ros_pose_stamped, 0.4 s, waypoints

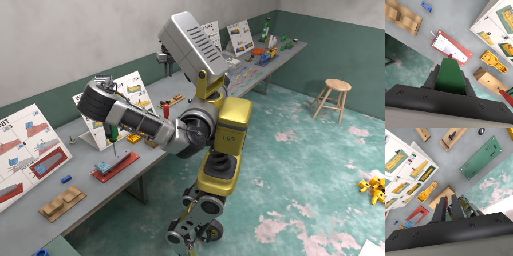R 340 -330 317, 0 0 -100, -77 -64 0, 15. L 422 109 241, 2 0 -100, 4 -100 0, 42. Base. Camera -123 823 883, 21 -78 -59, -95 -30 6
right_pose: {position: {x: 0.3402, y: -0.3295, z: 0.3170}, orientation: {x: -0.905, y: 0.426, z: -0.001, w: 0.000}}
right_gripper: {position: 0.0147}
left_pose: {position: {x: 0.4218, y: 0.1088, z: 0.2411}, orientation: {x: 1.000, y: 0.018, z: 0.008, w: 0.001}}
left_gripper: {position: 0.0418}
base: {forward: 0.0000, left: 0.0000, turn_left: 0.000}

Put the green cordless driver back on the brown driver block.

right_pose: {position: {x: 0.3402, y: -0.3298, z: 0.3166}, orientation: {x: -0.905, y: 0.426, z: 0.000, w: 0.000}}
left_pose: {position: {x: 0.3738, y: -0.0322, z: 0.2515}, orientation: {x: 0.996, y: -0.090, z: 0.005, w: 0.002}}
left_gripper: {position: 0.0318}
base: {forward: 0.0002, left: 0.0001, turn_left: 0.000}
